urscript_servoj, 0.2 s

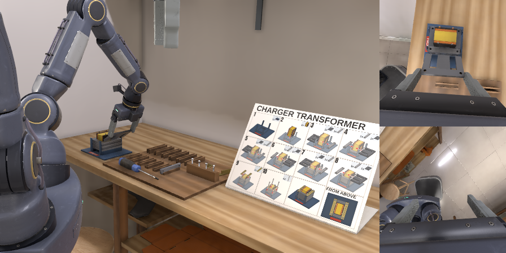R joints -92 14 -98 69 -6 111 -9, 346 -279 481, 0 0 -100, 0 -100 0, 110. L joints 3 23 -42 107 -36 46 112, 298 527 113, -25 34 -91, 81 59 0, 96. Torso joints 525. Base. Camera 260 -889 493, 20 95 -25, 98 -20 3
servoj([-1.6092, 0.2469, -1.7179, 1.1982, -0.1104, 1.9398, -0.1505]) # right
rq_move(0) # right
servoj([0.0463, 0.4017, -0.7307, 1.8629, -0.6240, 0.8095, 1.9504]) # left
rq_move(33) # left
set_torso([0.525])
set_base([0.000, 0.000, 0.0000])

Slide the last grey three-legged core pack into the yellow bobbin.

servoj([-1.6103, 0.2469, -1.7190, 1.1985, -0.1105, 1.9397, -0.1504]) # right
servoj([0.0569, 0.3972, -0.7394, 1.8866, -0.6578, 0.7657, 1.9284]) # left
rq_move(56) # left
set_base([0.000, 0.000, 0.0002])
